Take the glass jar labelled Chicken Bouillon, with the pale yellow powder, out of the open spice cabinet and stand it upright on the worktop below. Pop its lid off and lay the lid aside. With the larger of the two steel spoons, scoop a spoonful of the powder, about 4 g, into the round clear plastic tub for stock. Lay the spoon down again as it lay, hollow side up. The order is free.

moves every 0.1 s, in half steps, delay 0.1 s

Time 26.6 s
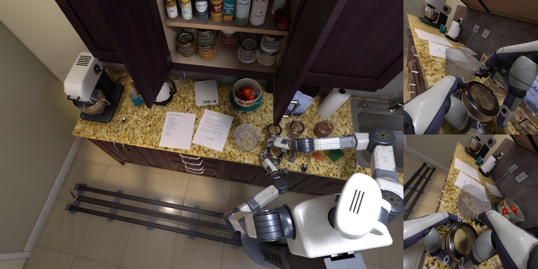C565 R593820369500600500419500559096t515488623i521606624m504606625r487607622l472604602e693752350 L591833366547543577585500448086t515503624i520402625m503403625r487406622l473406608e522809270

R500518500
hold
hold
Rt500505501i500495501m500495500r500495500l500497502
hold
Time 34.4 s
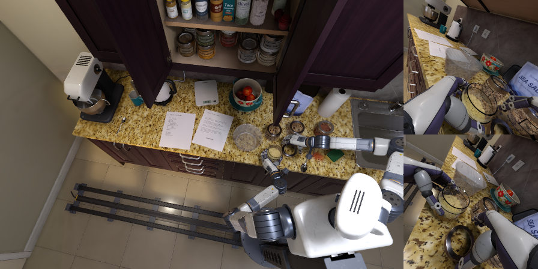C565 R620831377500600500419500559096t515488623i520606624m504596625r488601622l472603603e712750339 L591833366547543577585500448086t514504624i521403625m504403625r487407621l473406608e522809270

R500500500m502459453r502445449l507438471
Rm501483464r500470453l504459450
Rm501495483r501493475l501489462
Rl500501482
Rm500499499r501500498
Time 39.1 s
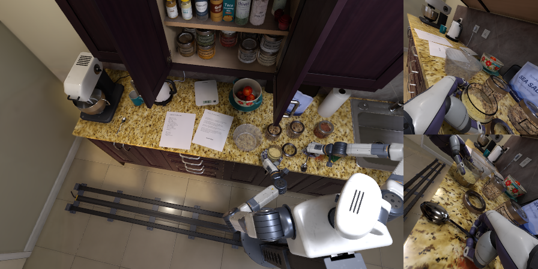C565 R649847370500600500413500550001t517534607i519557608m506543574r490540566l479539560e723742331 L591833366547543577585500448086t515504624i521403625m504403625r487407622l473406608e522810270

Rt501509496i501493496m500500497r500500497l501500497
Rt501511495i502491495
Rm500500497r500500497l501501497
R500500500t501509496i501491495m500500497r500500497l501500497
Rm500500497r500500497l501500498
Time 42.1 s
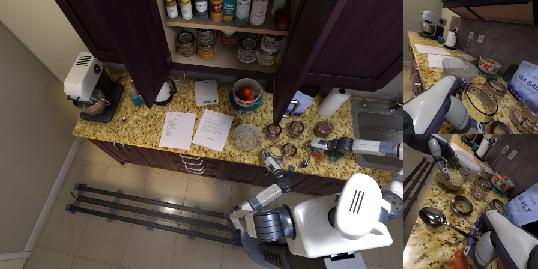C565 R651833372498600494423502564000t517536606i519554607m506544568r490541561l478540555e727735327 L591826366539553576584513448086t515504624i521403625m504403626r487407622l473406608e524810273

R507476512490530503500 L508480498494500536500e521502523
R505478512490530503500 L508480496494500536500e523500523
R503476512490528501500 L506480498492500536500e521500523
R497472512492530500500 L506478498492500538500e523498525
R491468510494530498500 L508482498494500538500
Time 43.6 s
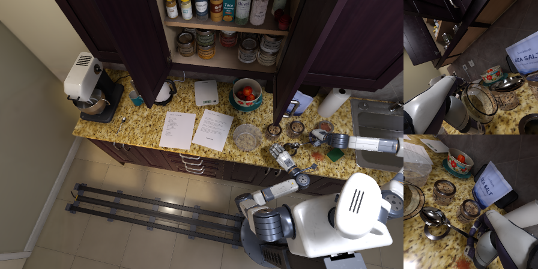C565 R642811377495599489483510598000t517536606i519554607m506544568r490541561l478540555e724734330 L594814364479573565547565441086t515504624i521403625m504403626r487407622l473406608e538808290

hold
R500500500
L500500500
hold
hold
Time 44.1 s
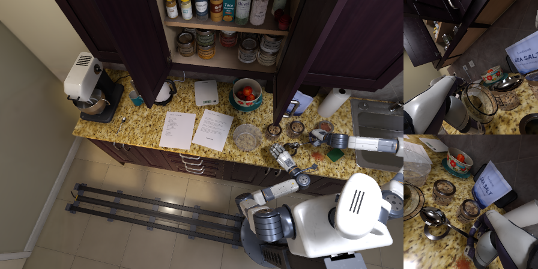C565 R642811377495599489483510598000t517536606i519554607m506544568r490541561l478540555e724735330 L594814364479573565547566441086t515504624i521403625m504404626r487408622l473406608e538808290

hold
hold
hold
hold
hold
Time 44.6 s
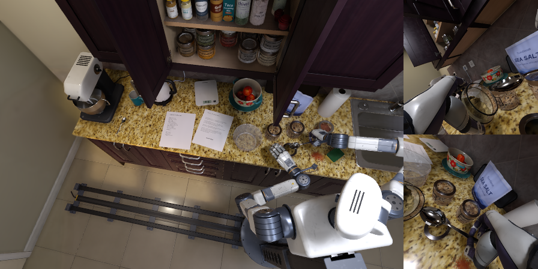C565 R642811377495599489483510598000t517536606i519554607m506544568r490541561l478540555e724734330 L594814364479573565547566441086t515504624i521403625m504404626r487408622l473406608e539808290

hold
hold
hold
hold
R492498498502500496500
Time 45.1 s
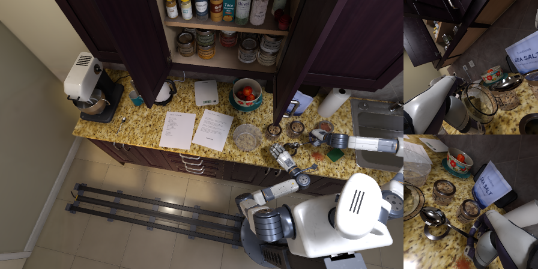C565 R642811377495599489483510598000t517536606i519554607m506544568r490541561l478540555e724734330 L594814364479573565547566441086t515504624i521403625m504404626r487408622l473406608e539808290

R482496497507500490500
R472494496511498485500
R466496496513498483500
R456504492511498483500
R451512489509500486500e439510553
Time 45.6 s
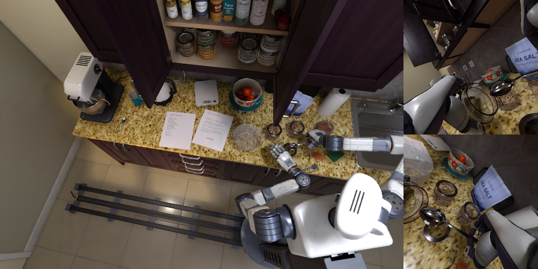C565 R638810376504600496483505598000t517536606i519554607m506544568r490541561l478540555e718735337 L594814364479573565547566441086t515504624i521403625m504404626r487408622l473406608e539808290

R451520489505500490500
R454522494
R464522494
R472518492
R478516495500500502500
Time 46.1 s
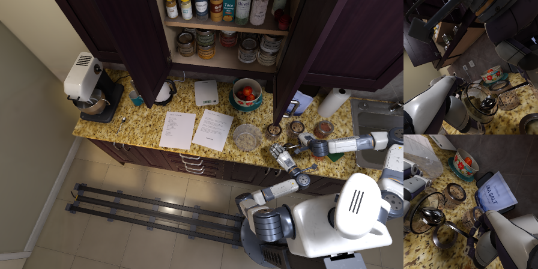C565 R627814375511599499483503598000t517536606i519554607m506544568r490541561l478540555e705739347 L594814364479573565547566441086t515504624i521403625m504404626r487408622l473406608e539808290

R480516495500500504500
R482516495500500508500
R486512497497500510500
R492508500497500510500
R496506500497500512500
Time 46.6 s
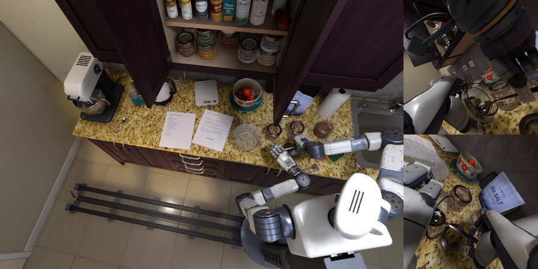C565 R622818373507600499483503598000t517536606i519554607m506544568r490541561l478540555e702743348 L594814364479573565547566441086t515504624i521403625m504404626r487407622l473406608e539808290

R498506498499500512500
R500504498499500512500
R498504498497500512500
R498504500497500512500 Lm501512499r500506501
R498506500497500512500
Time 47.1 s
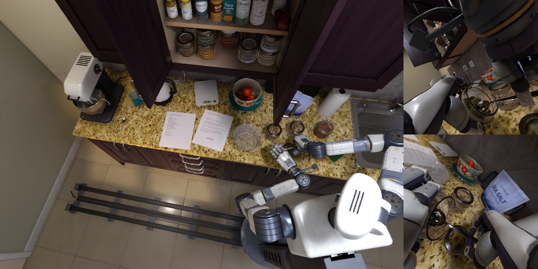C565 R621820373497600497483503598000t517536606i519554607m506544568r490541561l478540555e706744346 L594814364479573565547566441086t515504624i521403625m504404626r487408622l473406608e539808290

R498506500497500512500
R500506500497500512500
R500504500499500512500
R500502498499500512500 Lr500504500
R500500498497500512500
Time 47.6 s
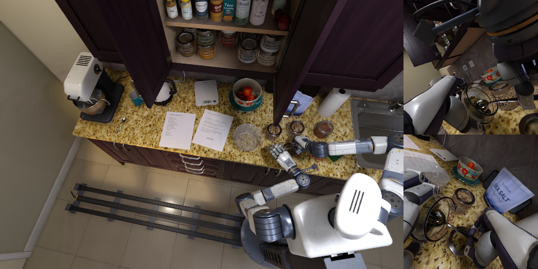C565 R620821373487599495482503598000t517536606i519554607m506544568r490541561l478540555e709746343 L594814364479573565547566441086t515504624i521403625m504404626r487408622l473406608e538808290

R502500500497500510500
R504500500497500512500
R506498500497500512500
R512496503497500510500
R522490503500500506500
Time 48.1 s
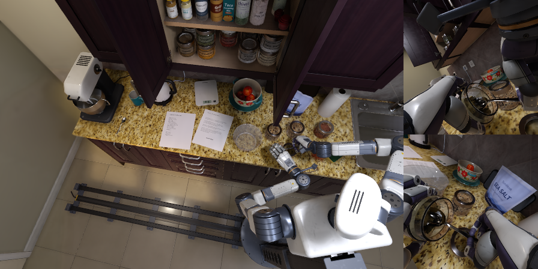C565 R620821373478597493482503598000t517536606i519554607m506544568r490541561l478540555e713746339 L594814364479573565547566441086t515504624i521403625m504404626r487408622l473406608e539808290

R534486506
R542482506
R544480508500500498500
R546478508500500496500t502503498i500499500m500500501
R546480508500500494500
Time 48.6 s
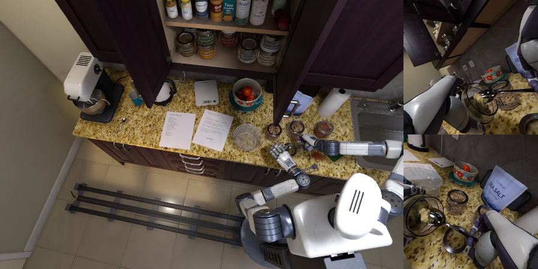C565 R628818375476597493482503598000t517536606i519554607m506544568r490541561l478540555e720742333 L594814364479573565547566441086t515504624i521403625m504404626r487408622l473406608e539808290

R542480508500500494500e521474479
R536484508500500496500e517474483
R522490505e513486487
R510496501500500498500
hold
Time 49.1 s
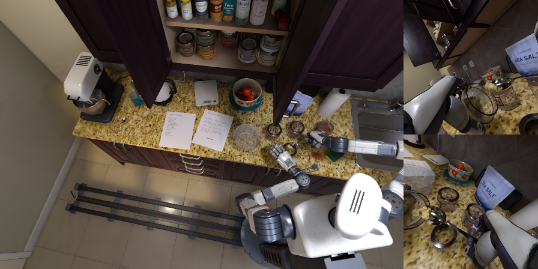C565 R638814377480598493482503598000t518536606i519554608m507544569r490541561l478540555e726737328 L594814364479573565547566441086t515504624i521403625m504404626r487408622l473406608e539808290

hold
hold
hold
R500500500
R500500502 Lt500459498r501505500
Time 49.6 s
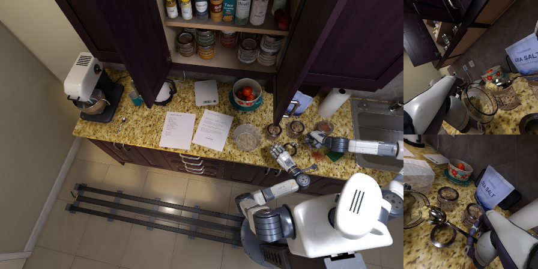C565 R638814376480598493482503598000t518536606i519554608m507544569r490541561l478540555e726737328 L594814364479573565547566441086t515504624i521403625m504404626r487408622l473406608e539808290

R499502514502500502500 L500500500500500496500
R498504530502498504500 L498504500503500490500
R497506548502498506500 L496508500503500482500
R495506562502496508500 L494512500506500472500
R483508563502494508500 L492514502506500466500
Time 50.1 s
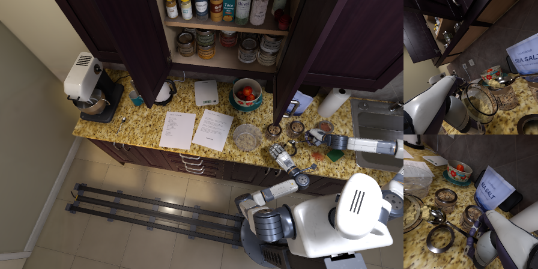C565 R638814382478597494481502598000t518536606i519554608m507544569r490541561l478540555e725737330 L594815364483574565551563442086t515504624i521403625m504404626r487408622l473406608e538808288

R467508560504490506500 L492516502508500464500
R447508549504488502500 L492516502508500464500
R434506538502486498500e443498555 L492516500508500464500e477504481
R426504528502484496500 L490514499508500464500e475502483
R424504526502482496500 L490518499506500464500
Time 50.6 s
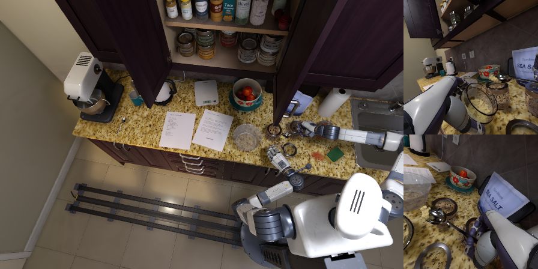C565 R628817396476597494472499596000t518536606i519554608m507544569r490541561l478540555e715738340 L593819365506571570568548445086t515504624i521403625m504404626r487407622l473406608e533810282

R425506524502484496500 L492518502506500464500
R426506526502484496500 L494518502508500464500
R424504526502484496500 L494520502508500464500
R424504526502482496500 L492522502506500464500
R424504526502482496500 L494520502506500464500e477496483
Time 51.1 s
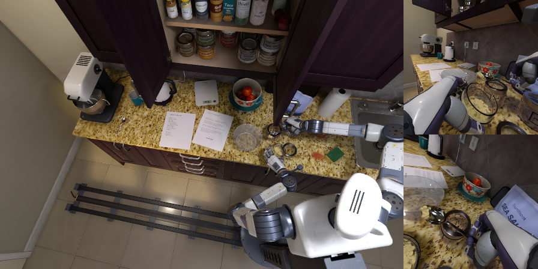C565 R609818402480598492458499591000t518536606i519554608m507544569r490541561l478540555e698738351 L592824366527562574580528447086t514504624i521403625m504403626r487407622l473406608e527810276

R426504526502484498500 L492522500508500464500e477496485
R426504526502484498500 L494520502508500466500
R424506526504484496500 L494520502506500468500
R424504526504482496500 L498518502505500476500
R425506524502482496500t500502499i500498499 L498518500503500484500
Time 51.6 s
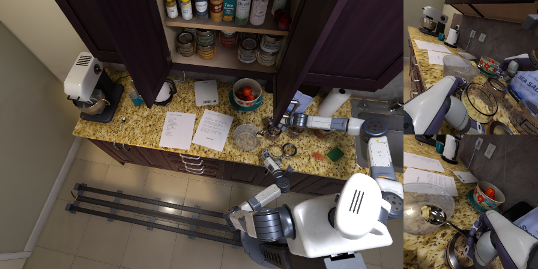C565 R590819409485598491445499584000t518536606i519554608m507544569r490541561l478540555e678738359 L591828366544547577585506448086t514504624i521403625m504403626r487407622l473406608e523809272

R437504523502486498500 L498518500t503459498m499512500
R449504517502490498500 L498518500
R471502510 L500512498
R488500503500498500500
L502500498
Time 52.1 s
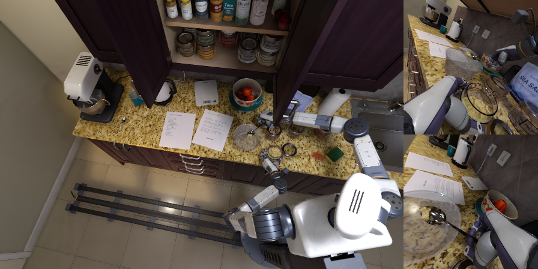C565 R576821414488599491436500577000t518536606i519554608m507544569r490541561l478540555e662741361 L591833367547543577586500448086t514504624i521403625m503403626r487407622l473406608e522810270

L500500500500500498500
L500500500
hold
hold
R506500500502500494500 Lt501475501i500516501m500507500r500503500
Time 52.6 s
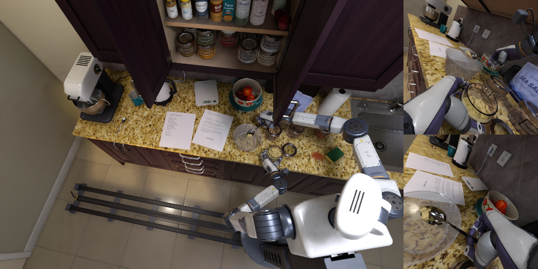C565 R576821414488599491436500577000t518536606i519554608m507544569r490541561l478540555e662741360 L591833366547542577586500448086t515504624i521403625m503403626r487407622l473406608e522810270

R510500503507500488500 Lt500496501i500503501m500501500r500501500
R514500503513500481500e486468503 Lt500502500i500498500m500498500r500498500l500498499
R518502503517502473500e480466503 Lt500503500i500496500m500496500r500496500l500497499
R520502503520504469500e478480503 Lt501505499i500495500m500492500r500488500l500491496
R522504503520504467500e480496501 L498500498t501505499i500493499m500492500r500489500l500491495
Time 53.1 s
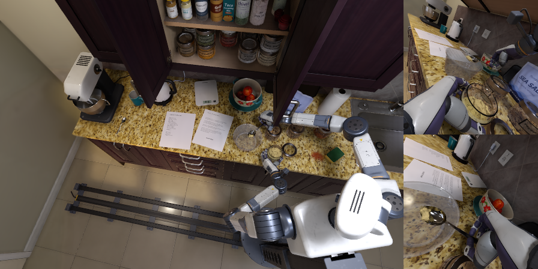C565 R579821415501600498437502577000t518536606i519554608m507544569r490541561l478540555e659736361 L591833366547542577586500448092t514508624i521400625m503401626r487405622l472405607e523810270

R516502501522502467500e480500499 L494496492i500496499
R508498496522502469500e470502500 L489490481r500497500l499496498
R493492490522502469500i501497498e462506498 L482482471m501500499
R479486485524502467500 L478476463
R467482478524500467500 L474476461e463486476
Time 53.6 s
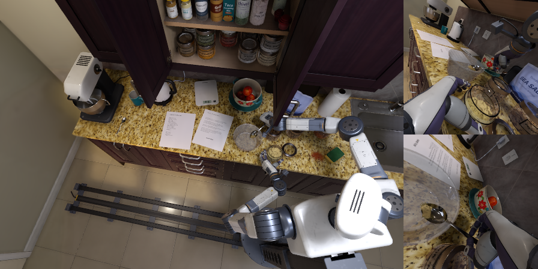C565 R583821415528595516439504579000t518536606i519554607m507544569r490541561l478540555e653736361 L589831363547542577586500448096t515513623i521395624m503394626r487393622l472397603e520809268

R461478476524500469500i500498499 L470478460500502500500
R457476474524500469500e429502484 L464476464502504500500
R455478474526500469500e431518480 L458478468500506500500
R455480472526500469500e431528476 L441478471500512500500
R457480474526500469500e433530472 L429478474500516500500
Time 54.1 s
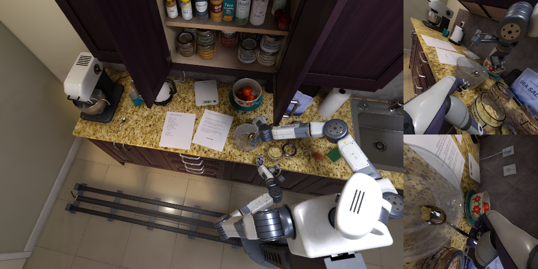C565 R574815410552578535441504580000t518535606i519554607m507544569r490541561l478540555e636736358 L581825354549542576584500446096t515513623i521395624m504394625r487393622l472396602e509804261

R459478476524500469500e434532470 L423480480502516500500
R461482476522500471500e438536469 L431484484500516500500
R469484480517500477500e451528471 L447488489500514500500
R481488487513500485500e467518478 L466490492500510500500
R492494494 L484494495
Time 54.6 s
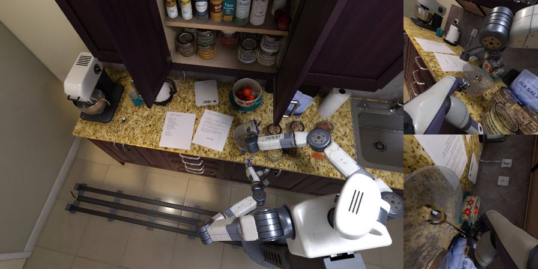C565 R565809405569555548442502581000t518535606i519554607m507544569r490541561l478540555e620744351 L564820348559542569576500435096t515513623i521395624m504394625r487393622l472396602e487789257

R498500498
hold
hold
hold
hold
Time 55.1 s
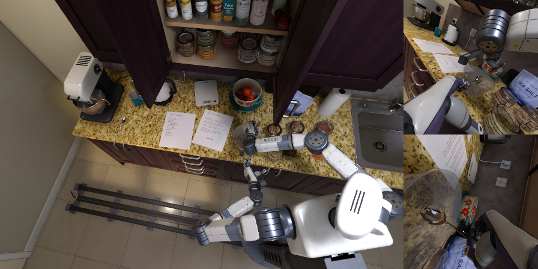C565 R564808404570551549442502581000t518535606i519554607m507544569r490541561l478540555e618745349 L562820348560542568575500434096t515513623i521395624m504394625r487393622l472396602e484785256

hold
L500500500
hold
hold
hold
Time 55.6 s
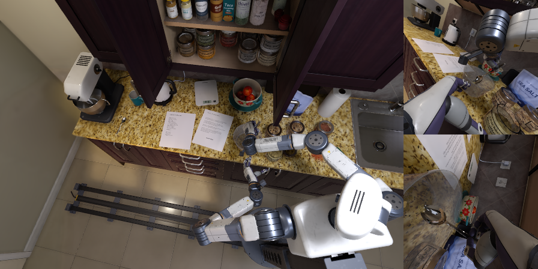C565 R564808404570551549442502581000t518535606i519554607m507544569r490541561l478540555e618745349 L562820348560542568575500434096t515513623i521395624m504394625r487393622l472396602e484785256

hold
hold
hold
hold
hold
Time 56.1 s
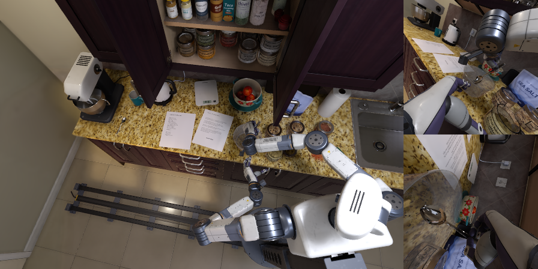C565 R564808404570551549442502581000t518535606i519554607m507544569r490541561l478540555e618745349 L562820348560542568575500434096t515513623i521395624m504394625r487393622l472396602e484785256

hold
R506500500496500504500
R512500503491500512500e533504518
R520498507485498519500e561508527
R528500508481498527500e568494534
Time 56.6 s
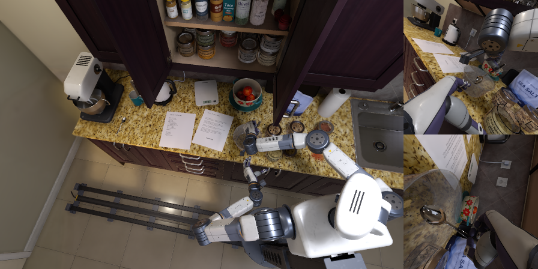C565 R565809404568555548442502581000t518535606i519554607m507544569r490541561l478540555e621745351 L562820348560542568575500434096t515513623i521395624m504394625r487393622l472396602e484786256

R532498510476498531500
R532500508474498533500
R532498508474498533500
R532500510476498533500
R531502512476500533500
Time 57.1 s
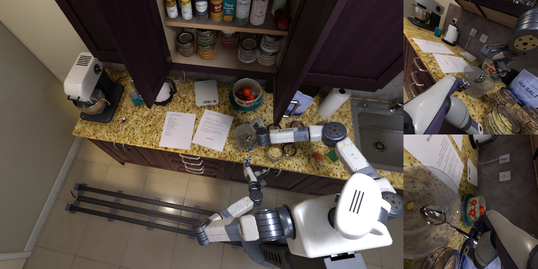C565 R571810405550579536439503579000t518535606i519554607m507544569r490541561l478540555e640743358 L562820348560542568575500434096t515513623i521395624m504394625r487393622l472396602e484786256

R531504514474500533500
R531508522474498531500
R528512532474498531500
R526518537474500533500t500504498i500499500
R526520541474500533500
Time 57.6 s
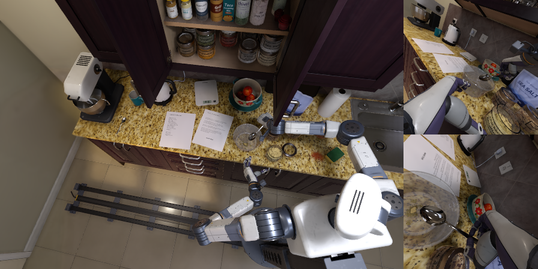C565 R578812409526595517438503578000t518535606i519554607m507544569r490541561l478540555e659744360 L562820348560542568575500434096t515513623i521395624m504394625r487393622l472396602e484786256

R526522539474500531500
R528520532476498531500
R538520492481492525500
R549518447485486517500 L500500500
R555518411489480509500
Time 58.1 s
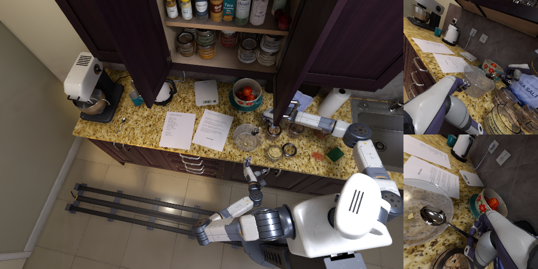C565 R584817416500600497435503576000t517536606i519554607m507544569r490541561l478540555e670750358 L562820348560542568575500434096t515513623i521395624m504394625r487393622l472396602e484786256

R554514399494478506500
R552514395496478504500
R550514395496480502500
R550514395496480502500
R552514397496478502500
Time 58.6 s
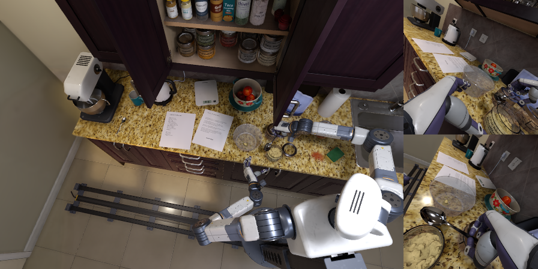C565 R598821391496599491423503564000t517536606i519554607m507544569r490541561l478540555e693752351 L562820348560542568575500434096t515513623i521395624m504394625r487393622l472396602e484786256

R557516403498480502500
R565522413498482500500
R571526440498486498500
R576528468500490496500
R579530492502496494500
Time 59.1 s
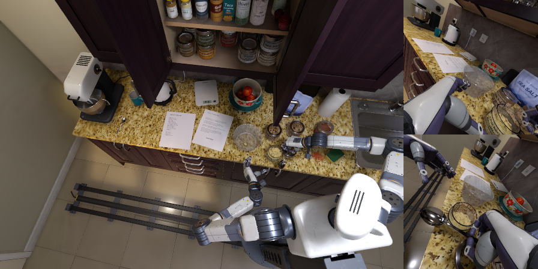C565 R613826369497599489414503551000t517536606i519554607m507544569r490541561l478540555e711752340 L562820348560542568575500434096t515513623i521395624m504394625r487393622l472396602e484786256

R580530506504500494500
R580532510504500494500
R580532510504500494500e529480474
R579532512504500494500e521454491
R579530514504500494500e510438507
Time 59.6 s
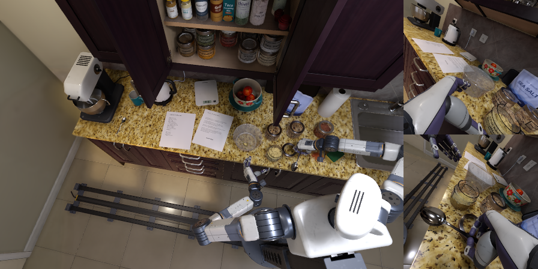C565 R633833369502600493413505549000t517536606i519554607m507544569r490541561l478540555e721749330 L562820348560542568575500434096t515513623i521395624m504394625r487393622l472396602e484786256

R571528512504500494500e501438514
R560528509504500494500e495456514
R538526506e493476512
R518524501
R504524500
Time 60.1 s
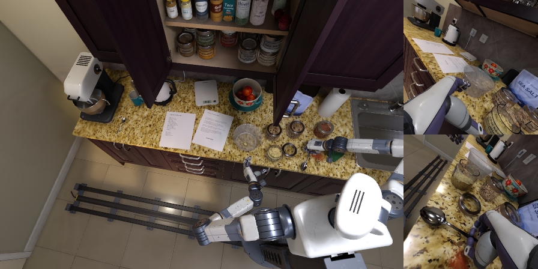C565 R649841372506600496413507549000t517536606i519554607m507544569r490541561l478540555e722737333 L562820348560542568575500434096t515513623i521395624m504394625r487393622l472396602e484786256

R500524500
R500524500
R500522500
R500514500
R500506500
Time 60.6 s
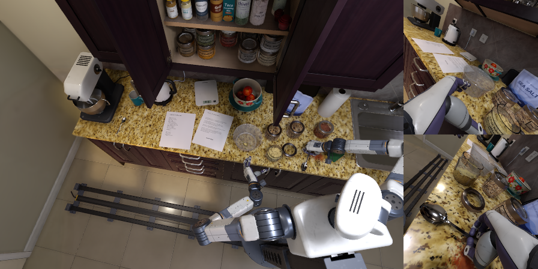C565 R650847372506600496413507549000t518536606i519554607m507544569r490541561l478540555e720740334 L562820348560542568575500434096t515513623i521395624m504394625r487393622l472396602e484786256

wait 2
Rt501502499
Rt500501500i500499500
Rt500499500i500501500
Rt500496501i500503500
Rt500495501i499506500
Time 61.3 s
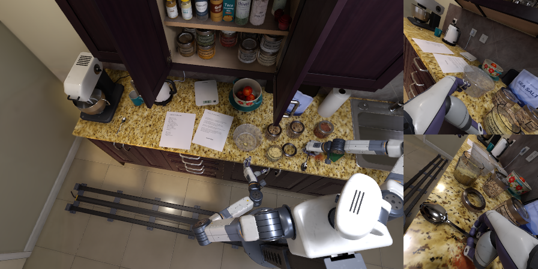C565 R650847372506600496413507549000t518535605i519555607m507544569r490541561l478540555e720740334 L562820348560542568575500434096t515513623i521395624m504394625r487393622l472396602e484786256

Rt500492501i499510500m500500502r500500502l500500502
Rt500496501
Rt500499500i499507501m500500502r500500502
Ri499505501m500500503r500500502l500500502
Rm500500503r500500502
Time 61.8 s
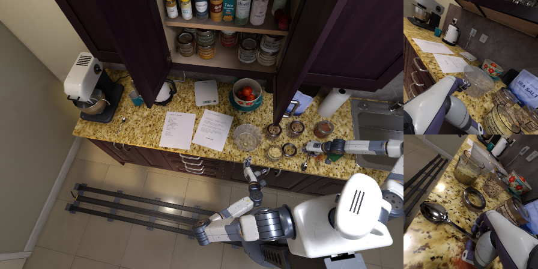C565 R650847372506600496413507549011t518529606i518565607m506544571r490541563l478540557e720740334 L562820348560542568575500434096t515513623i521395624m504394625r487393622l472396602e484786256

Ri499502501
Rr500499501l501499501
Ri500500502r500499501
hold
R500494500i500499502r500500501
R500482500
R500466500i500498500
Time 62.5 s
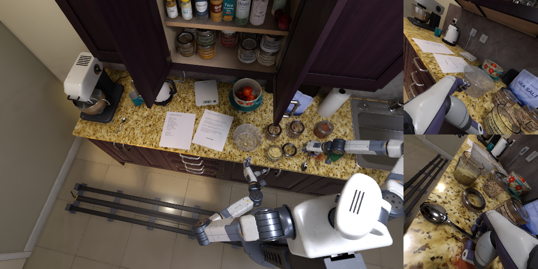C565 R650846371506600496413507549011t518529606i517566609m507544574r490540566l479539559e720740334 L562820348560542568575500434096t515513623i521395624m504394625r487393622l472396602e484786256

R500452500i500498499
R500438500e510452495
R500424500e508432498
R498414500e500414500
R498414500e494412500
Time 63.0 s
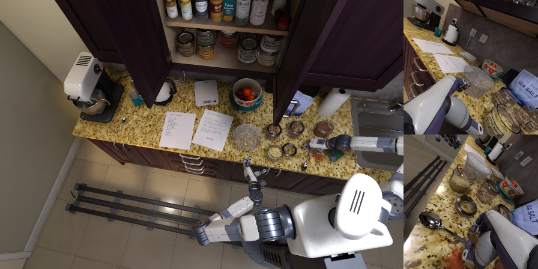C565 R650831372506600497413507549010t518529606i517565608m507544574r490540566l479539559e723730332 L562820348560542568575500434096t515513623i521395624m504394625r487393622l472396602e484786256

R498428498500500498500e500432492
R498448498e503460488
R498470498e503482490
R498488500500500500500e502494496
hold
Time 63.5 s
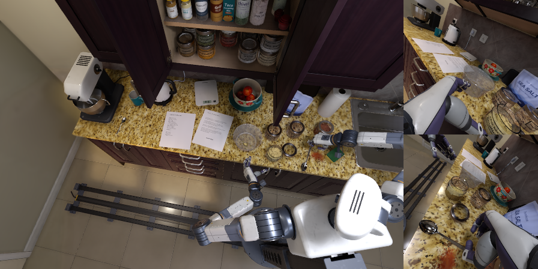C565 R650817371507600497414507550010t518529606i517564608m507544574r490540566l479539559e723716330 L562820348560542568575500434096t515513623i521395624m504394625r487393622l472396602e484786256

hold
hold
R500500500
hold
Rt499489501i499512499 L498500494
Rt498488502 L493500484
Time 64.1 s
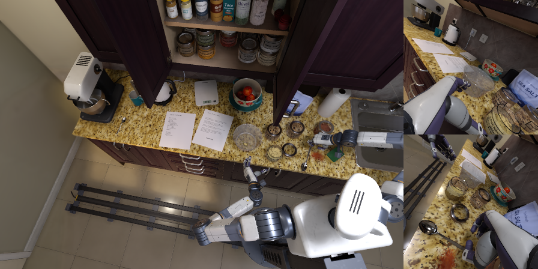C565 R650817371507600497413507550010t518529606i517565608m507544574r490540566l479539559e723716330 L562820348560542568575500434096t515513623i521395624m504394625r487393622l472396602e484786256

Rt498489502 L486500469
Rt499496500 L481500453
L481500449
Rt500500499 L482500457
L489500475
